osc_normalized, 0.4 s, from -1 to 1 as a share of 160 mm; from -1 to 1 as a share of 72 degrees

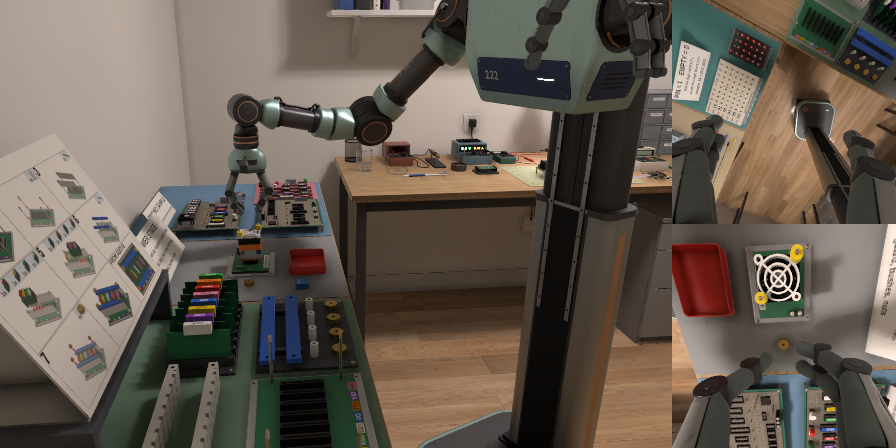R 518 -453 122, 1 0 -100, 92 -39 0, 25, tips 0 -21 146, 12 21 147, -12 20 147. L 410 361 496, 0 0 -100, 0 -100 0, 126, tips 0 75 145, 12 -74 147, -12 -74 147. Base. Camera 948 782 526, -45 -83 -33, -88 48 0

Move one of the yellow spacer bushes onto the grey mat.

[0.257, 0.420, 0.025, 0.000, 0.000, 0.000, 0.60, 0.000, 0.000, 0.000, 0.000, 0.000, 0.000, 0.000, 0.000, 0.000, 0.004, 0.004, -0.002, 0.000, 0.000, 0.000, -1.00, 0.000, 0.000, 0.000, 0.000, 0.000, 0.000, 0.000, 0.000, 0.000, 0.000, 0.000, 0.000]
